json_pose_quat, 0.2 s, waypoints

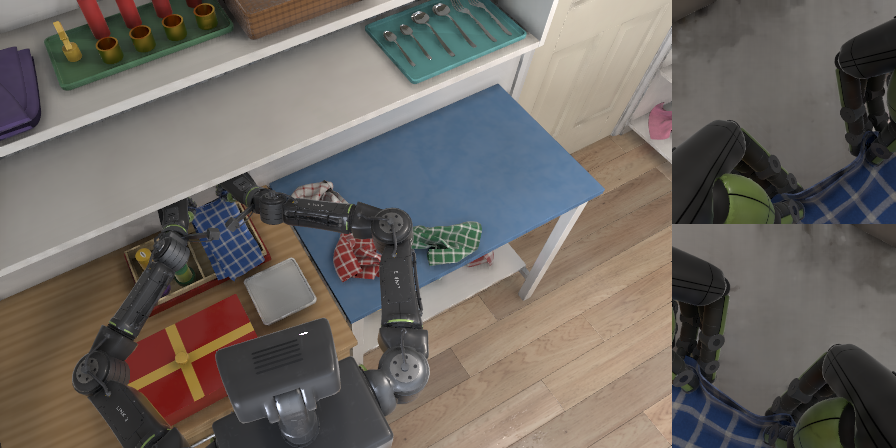R 711 -56 1023, 49 30 -82, 82 16 56, 0, tips 16 37 126, 22 51 126, 4 49 126, -12 47 122, -28 49 109. L 707 32 1022, 51 -27 -81, -82 11 -56, 0, tips 16 -37 125, 23 -50 125, 4 -49 126, -13 -47 122, -28 -49 109. Base. Camera -220 8 2206, 50 -21 -84, -43 -90 -4
{"right": {"position": [0.711, -0.056, 1.023], "rotation": [0.109, 0.581, 0.755, 0.284], "gripper": 0.000, "thumb": [0.016, 0.037, 0.126], "index": [0.022, 0.051, 0.126], "middle": [0.004, 0.049, 0.126], "ring": [-0.012, 0.047, 0.122], "little": [-0.028, 0.049, 0.109]}, "left": {"position": [0.707, 0.032, 1.022], "rotation": [0.118, -0.604, 0.737, -0.282], "gripper": 0.000, "thumb": [0.016, -0.037, 0.125], "index": [0.023, -0.050, 0.125], "middle": [0.004, -0.049, 0.126], "ring": [-0.013, -0.047, 0.122], "little": [-0.028, -0.049, 0.109]}, "base": [0.000, 0.000, 0.000]}

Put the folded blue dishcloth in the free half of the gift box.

{"right": {"position": [0.723, -0.056, 1.017], "rotation": [0.108, 0.582, 0.756, 0.279], "thumb": [0.017, 0.057, 0.119], "index": [0.020, 0.041, 0.122], "middle": [0.005, 0.043, 0.123], "little": [-0.027, 0.050, 0.109]}, "left": {"position": [0.719, 0.033, 1.016], "rotation": [0.116, -0.605, 0.737, -0.279], "thumb": [0.016, -0.056, 0.119], "index": [0.020, -0.040, 0.122], "middle": [0.005, -0.045, 0.123], "little": [-0.028, -0.050, 0.109]}}
